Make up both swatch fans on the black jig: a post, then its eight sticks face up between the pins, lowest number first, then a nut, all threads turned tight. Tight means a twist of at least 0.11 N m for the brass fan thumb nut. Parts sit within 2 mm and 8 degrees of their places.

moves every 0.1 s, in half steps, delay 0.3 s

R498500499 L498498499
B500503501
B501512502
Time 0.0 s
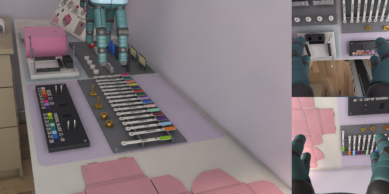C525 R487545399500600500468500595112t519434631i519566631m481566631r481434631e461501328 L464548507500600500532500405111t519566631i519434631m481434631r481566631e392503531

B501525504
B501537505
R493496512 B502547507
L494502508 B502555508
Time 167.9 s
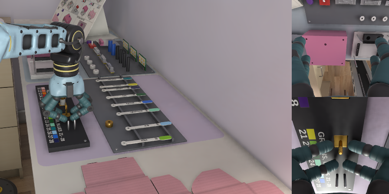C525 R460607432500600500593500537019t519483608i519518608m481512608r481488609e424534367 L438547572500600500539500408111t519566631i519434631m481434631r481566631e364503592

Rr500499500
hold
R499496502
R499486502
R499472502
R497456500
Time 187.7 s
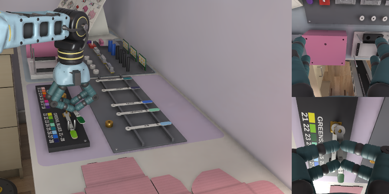C525 R463599429501600500591499542000t519492609i519508609m481508609r481492609e423530364 L437547572500600500539500408111t519566631i519434631m481434631r481566631e364503592

hold
R498500499
hold
R498502499
R498506499500502500500
R498510499
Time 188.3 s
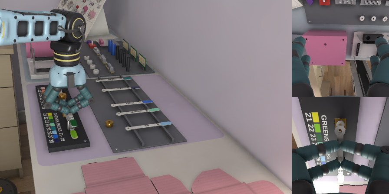C525 R462599428500600500593500538000t519492609i519508609m481508609r481492609e423529364 L438547572500600500539500408111t519566631i519434631m481434631r481566631e364503592

R498514499
R500520500
R500524500
R499526502
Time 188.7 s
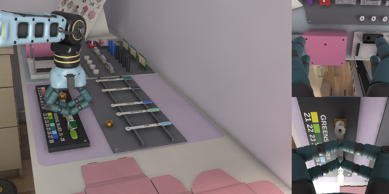C525 R462601428500600500593500537000t519492609i519508609m481508609r481492609e423530364 L438547572500600500539500408111t519566631i519434631m481434631r481566631e364503592

R497526500i500496497m500497498r500504497
R497522500t500501500i500499499m500499500r500501499
Rt500499500i500501500m500502501r500497501
Rt500496500i500503500m500505501r500495501
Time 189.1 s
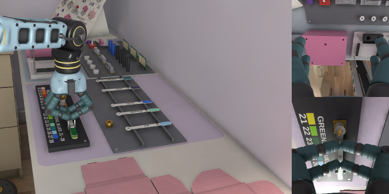C525 R462604428500600500593500537000t519492609i519508609m481507608r481494608e423532365 L438547572500600500539500408111t519566631i519434631m481434631r481566631e364503592

Ri500504500
Ri500503500
Ri500502500
Rr500498500
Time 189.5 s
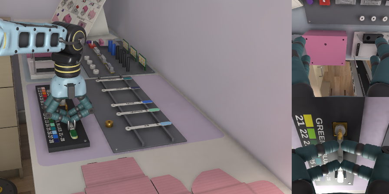C525 R462606428500600500593500537005t519489609i519510609m481510608r481491608e423532365 L437547572500600500539500408111t519566631i519434631m481434631r481566631e364503592

Rm500501500
R500496500500498500500r500499500
R510486503500486500500
R527472511498468499500
R554458522498438499500
R578452534500408500500
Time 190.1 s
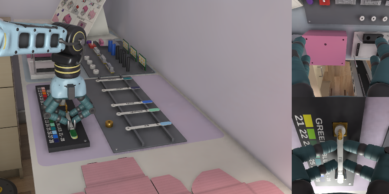C525 R462606428500600500592500538008t519488609i519512609m481512609r481488609e423532365 L438547572500600500539500408111t519566631i519434631m481434631r481566631e364503592

R603460543500380500500
R620474551500362500500e570542586
R626488554498352499500e576532598
R625498555498352499500
